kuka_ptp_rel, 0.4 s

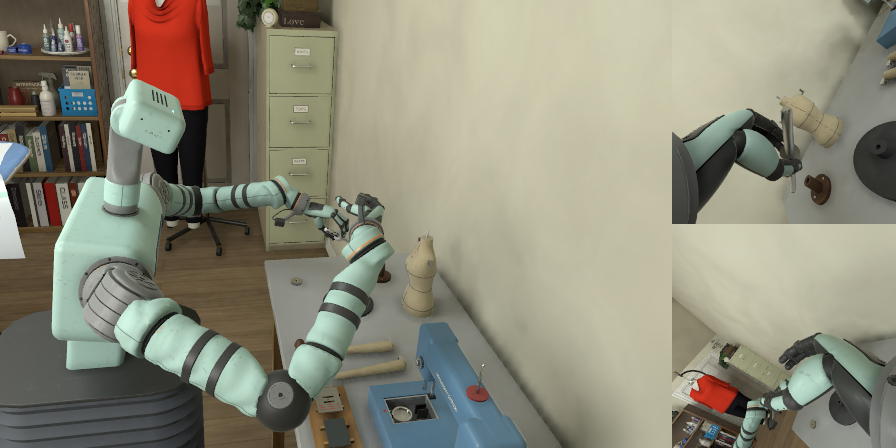R joints 65 49 -23 102 -79 50 -124, 512 -32 411, -40 91 9, 90 41 -16, 46, tips 13 10 104, 18 69 105, 4 69 105. L joints 27 63 -9 118 60 -53 30, 565 276 170, 51 -9 -85, -76 42 -50, 19, tips 13 -23 104, 17 -55 105, 3 -55 105. Torso joints 206. Base. Camera 231 -1056 860, 22 88 -43, 98 -21 6

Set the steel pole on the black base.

R: GRIP(45.9)
L: PTP_REL {A1 1.80, A2 -8.42, A3 1.93, A4 3.23, A5 -8.09, A6 -12.95, A7 21.14}
L: GRIP(4.7)
